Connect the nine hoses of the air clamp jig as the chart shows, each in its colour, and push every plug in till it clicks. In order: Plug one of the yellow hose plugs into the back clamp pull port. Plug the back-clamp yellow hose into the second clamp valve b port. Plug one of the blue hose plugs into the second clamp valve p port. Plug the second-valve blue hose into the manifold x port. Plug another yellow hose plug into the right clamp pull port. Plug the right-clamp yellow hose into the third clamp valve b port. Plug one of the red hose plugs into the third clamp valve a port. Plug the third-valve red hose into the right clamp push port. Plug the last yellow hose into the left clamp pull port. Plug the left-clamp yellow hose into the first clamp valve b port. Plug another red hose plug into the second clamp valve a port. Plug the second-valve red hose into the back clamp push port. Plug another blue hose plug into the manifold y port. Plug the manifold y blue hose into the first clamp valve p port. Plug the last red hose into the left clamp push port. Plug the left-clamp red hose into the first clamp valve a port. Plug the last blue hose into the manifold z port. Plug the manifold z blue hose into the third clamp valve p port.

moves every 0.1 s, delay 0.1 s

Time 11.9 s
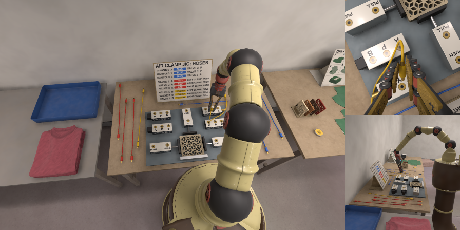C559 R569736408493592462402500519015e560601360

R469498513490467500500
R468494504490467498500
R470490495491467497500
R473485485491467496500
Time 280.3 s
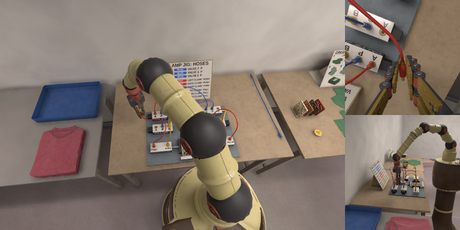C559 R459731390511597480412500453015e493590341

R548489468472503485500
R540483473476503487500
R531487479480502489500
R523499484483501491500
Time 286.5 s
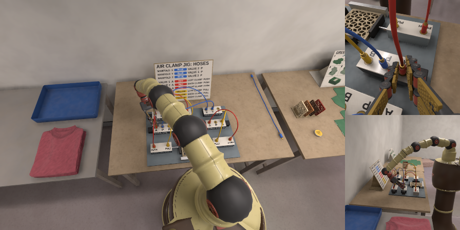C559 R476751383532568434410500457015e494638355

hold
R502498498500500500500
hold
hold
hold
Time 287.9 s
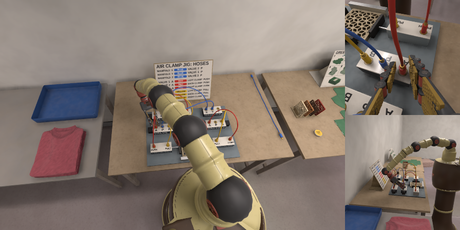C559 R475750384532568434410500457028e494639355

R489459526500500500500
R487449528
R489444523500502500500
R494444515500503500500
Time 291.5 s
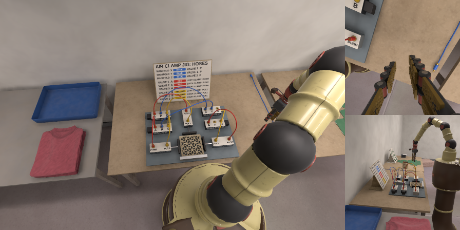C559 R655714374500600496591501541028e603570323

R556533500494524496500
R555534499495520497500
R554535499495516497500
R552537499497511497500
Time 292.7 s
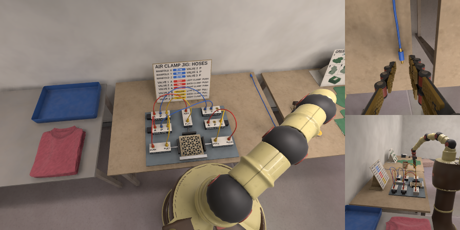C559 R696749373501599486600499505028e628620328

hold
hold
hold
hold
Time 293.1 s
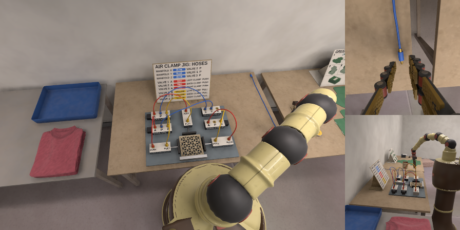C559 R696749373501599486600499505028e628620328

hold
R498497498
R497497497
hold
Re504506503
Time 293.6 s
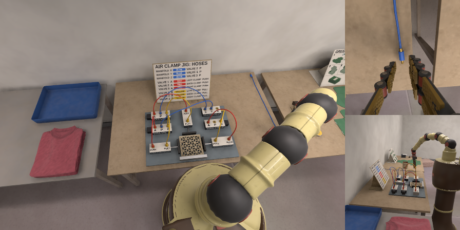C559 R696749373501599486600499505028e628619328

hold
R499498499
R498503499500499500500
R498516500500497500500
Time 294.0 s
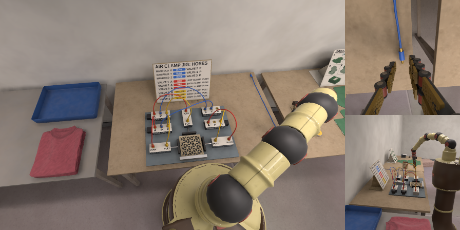C559 R696750373501599486600499506028e628619329

R497529501500495500500
R497536501500495500500
R498532501
R499523499501498500500
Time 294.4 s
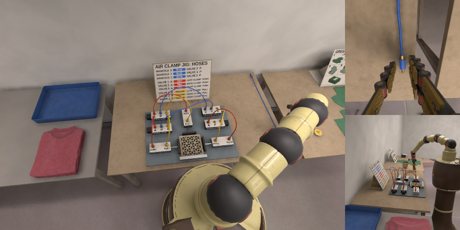C559 R695763373501599485599500511028e628631330

R499513499
hold
hold
hold
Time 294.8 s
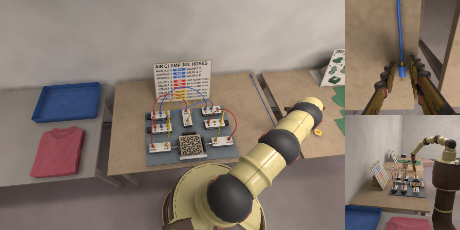C559 R695767374502599486599500512028e628635330

hold
R499500498
R499501498
hold
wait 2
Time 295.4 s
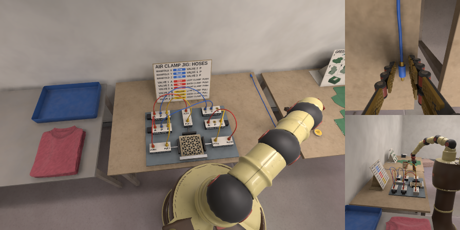C559 R696767374502599487599500512028e629635330

R498501499499500500472
hold
hold
R498501498
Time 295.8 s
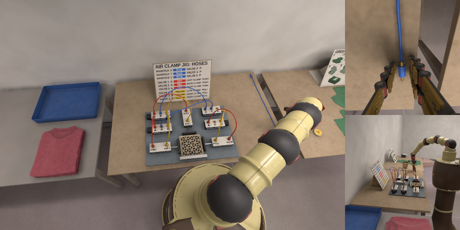C559 R696767374503599486599499512028e628635331

hold
hold
R497501498500500501500
hold
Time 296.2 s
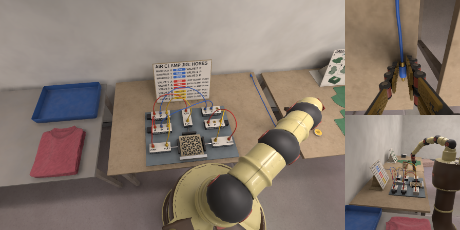C559 R696767374503599486599499512015e628635330

hold
hold
R497493497
R496479497
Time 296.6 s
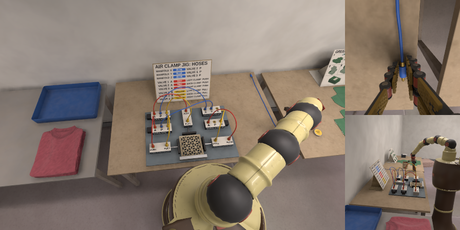C559 R695766373502599486599500512015e628635330

R497458495
R496439491
R494430485
R491428480500499501500
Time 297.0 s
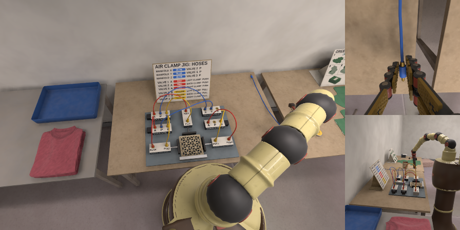C559 R693746370503599487599499512015e626612327

R490430475499498501500
R489432472499498501500
R488432471499498501500
R487433469499497501500
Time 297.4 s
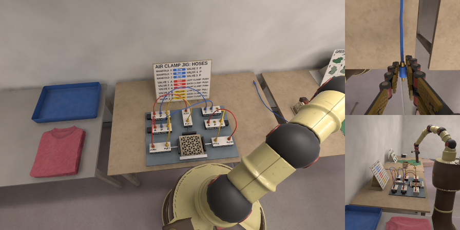C559 R689718360504599487599498515015e620584319

R486433467499497501500
R485434466499497501500
R485434466499496501500
R485434467499496501500
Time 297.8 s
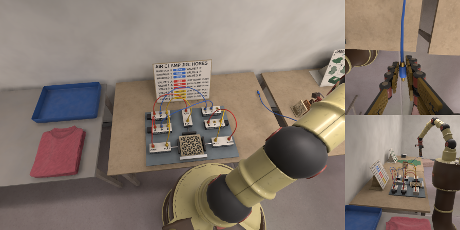C559 R683692348504599487598498521015e610561307

R484434469499497501500
R482433472499497501500
R480434477499496502500
R478436483499496502500
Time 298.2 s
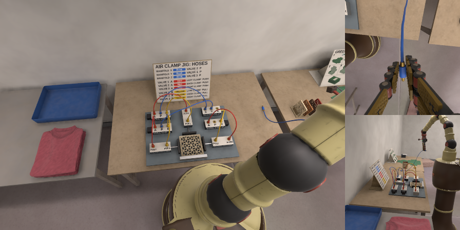C559 R675662336505599488596499527015e597544296

R477445492500497502500
R477457503502498502500
R474476517504498502500
R467493530506497503500
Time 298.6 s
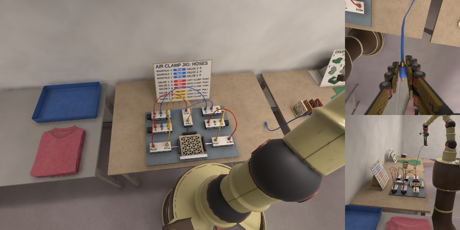C559 R667648339504600491596499530015e586536291

R459509539509497504500
R455520544512497504500
R454528545514496505500
R455532544515496506500
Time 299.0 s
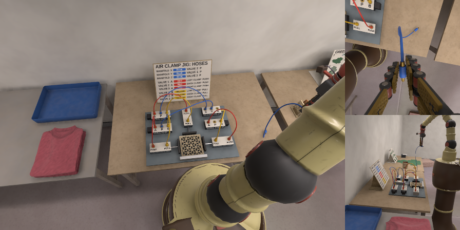C559 R649656356499600505594500535015e581536293

R457535544515496506500
R458536544515496506500
R458537544515496506500
R459538543515497506500
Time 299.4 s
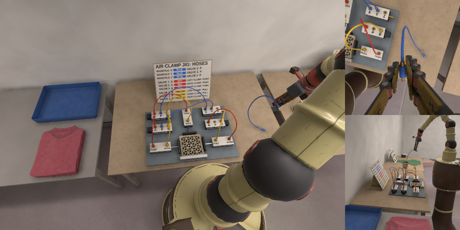C559 R632672376490597523592500540015e582540300

R459539542515497507500
R460539542515497507500
R460541541515496507500
R461541541515496506500
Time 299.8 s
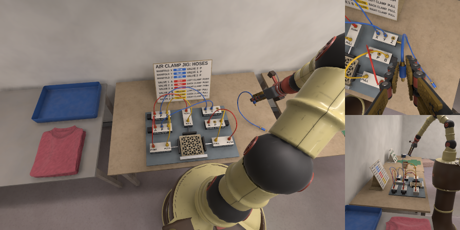C559 R613691396477588542589501546015e585550310

R461542540515497507500e511538535
R462543540515498507500
R463545539514498507500
R464548537513498506500
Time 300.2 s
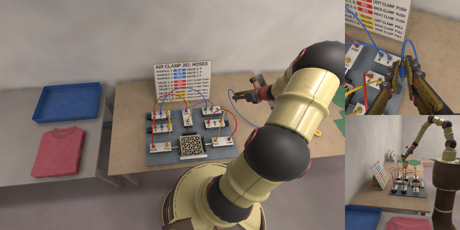C559 R600709411468578554587501549015e588568324

R467548534511499505500
R469551530508499503500
R475550524506500502500
R484546515
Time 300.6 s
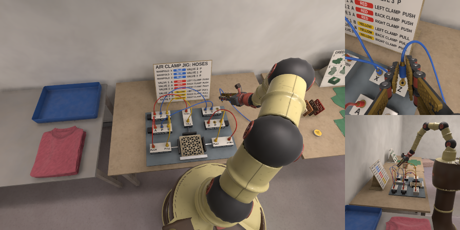C559 R587730424463570561586501551015e588591336

R492537506
R497527500501500500500
R500516498
hold
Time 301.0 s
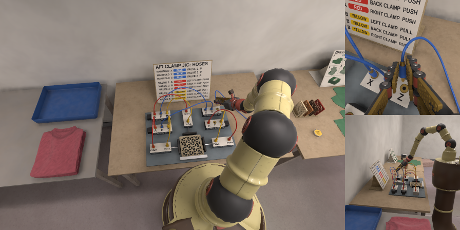C559 R586743426462568563586500551015e588603340

R500500498
hold
hold
hold
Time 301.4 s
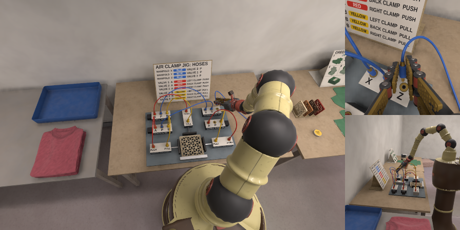C559 R586744426463568563586500551015e588603340

hold
R500498499
R500498499
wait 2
R502507496
R504514494
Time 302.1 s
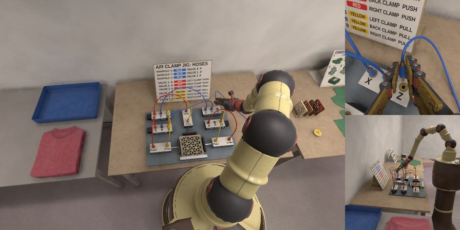C559 R586745426463568563586500551015e589604340

R503517494
R501512497
R500506498
hold
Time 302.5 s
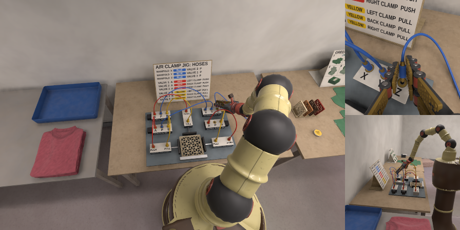C559 R587750425462568563586500551015e590609341

hold
hold
R500500496
R501500493
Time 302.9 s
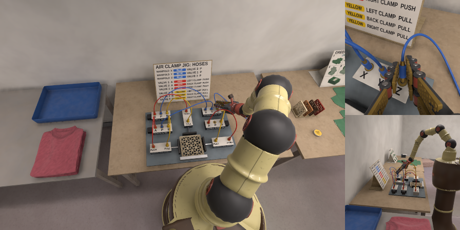C559 R587751424463568563586500551015e590609341

R503498490
R505497486
R506499485
R505502486
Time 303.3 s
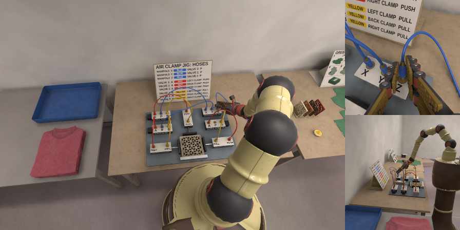C559 R590749421462567564586500551015e593608338

R504506489
R502509491
R500512494
R498514497
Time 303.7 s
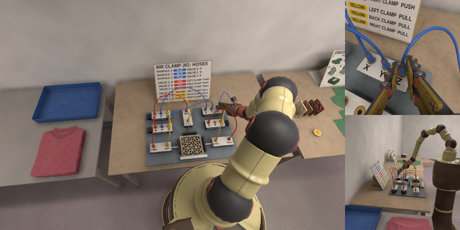C559 R591750421462567564586500551015e594609340

R497514498
R496515498
hold
hold
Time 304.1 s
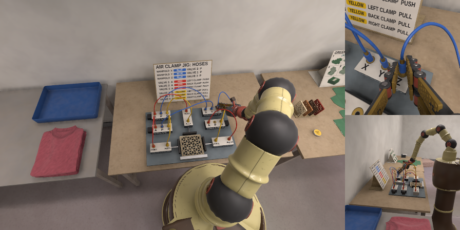C559 R590752421462567564586500551016e594611340

hold
hold
R500502497
R500499499
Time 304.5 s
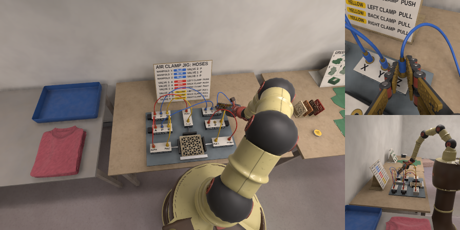C559 R590752421462567563586500551015e593611339

hold
R500498499
hold
hold
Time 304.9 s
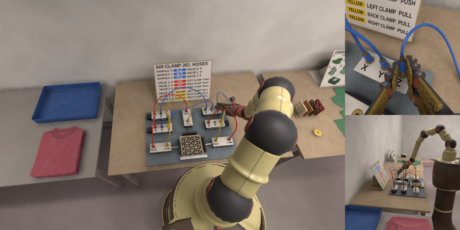C559 R589752421462568563586500551015e593610339

R502499495506500503500
R505500492513500507500
R506500489516501509500
R506500489515501508500
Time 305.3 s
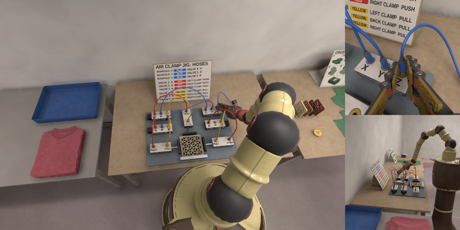C559 R591752419457554572586500551015e598618336

R504501491508500505500
R501502495503500502500
R499503497
hold
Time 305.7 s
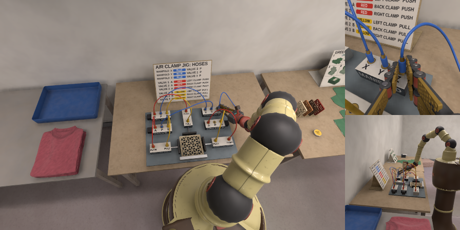C559 R592752418455545577586500551015e600623335

hold
hold
R501504495504500502500
R502505492509500505500
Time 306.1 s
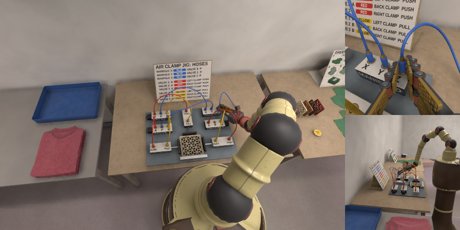C559 R593752417453540579586499551015e602625334

R504506490511500507500
R504506490509500506500
R502506492504501503500
R500506494500501500500
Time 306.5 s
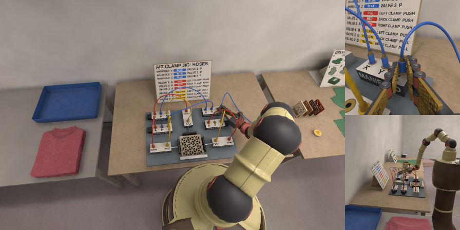C559 R593753416450525583586500551015e605637332

R499507495
hold
R500507495
hold
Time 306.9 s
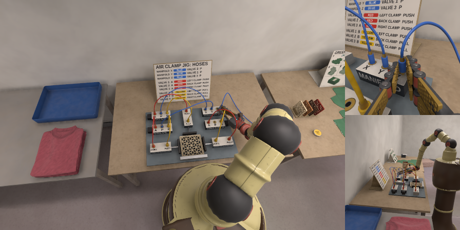C559 R594753416450524583586499551015e606638332

hold
hold
R500498499500500500500
hold
hold
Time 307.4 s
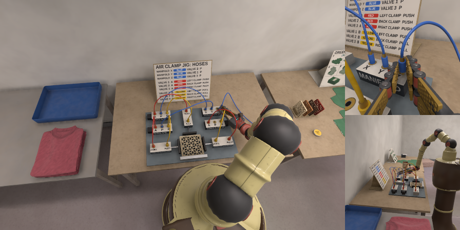C559 R593753416450524583586500552015e605638331

hold
hold
R499497498
hold
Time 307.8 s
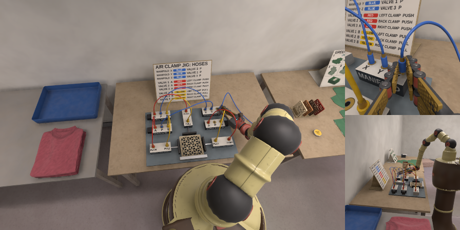C559 R593753415450524583586500551015e605637331

hold
hold
R499498499501500500514
R499498499501500500508
hold
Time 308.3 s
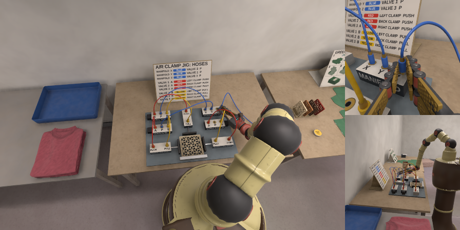C559 R593753415450524583586499552017e605637331

R500498499500500500500
hold
R496501502498500499500
R490505507497501498500
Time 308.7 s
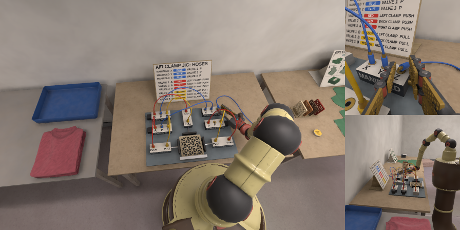C559 R592754416450526583586500551023e604637331

R489505508
R492503503
hold
R496503500499499501500
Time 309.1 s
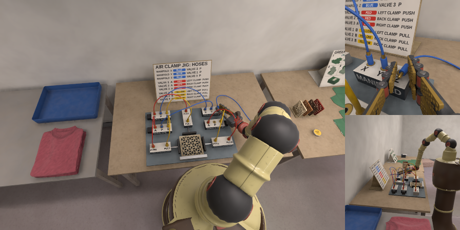C559 R591754419452527583586499550023e602637334

hold
hold
R495503500499499501477
hold
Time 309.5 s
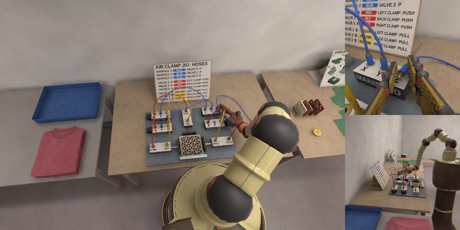C559 R591754419451527583586499551023e602637334

hold
hold
hold
hold
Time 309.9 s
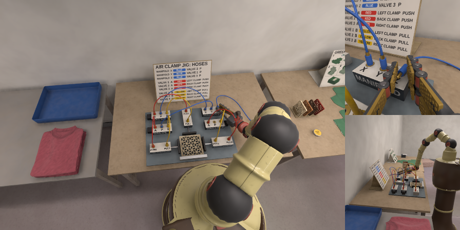C559 R591754419451526583586499551015e602637334

R495503497
hold
hold
hold
